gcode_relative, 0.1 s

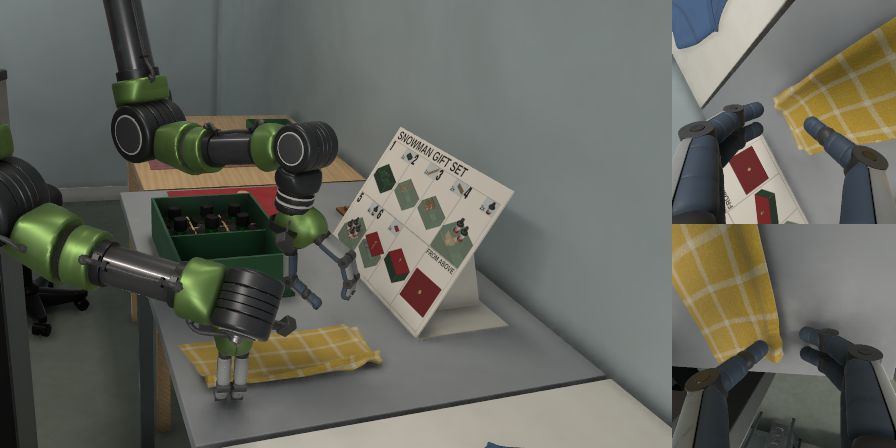R 441 -92 30, -18 25 -95, 45 -84 -31, 32, tips 0 -25 145, 12 24 146, -12 24 146. L 551 58 117, 53 -8 -84, -84 3 -54, 41, tips 0 29 145, 12 -29 146, -12 -29 146. Base. Camera 785 -926 636, -22 90 -37, 96 26 8

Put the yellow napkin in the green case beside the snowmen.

T1 G91 G1 X0.0 Y0.0 Z0.0 A0.0 B0.0 C0.0 S31.9
T2 G91 G1 X-3.6 Y0.3 Z0.1 A2.7 B-0.3 C-4.8 S41.0
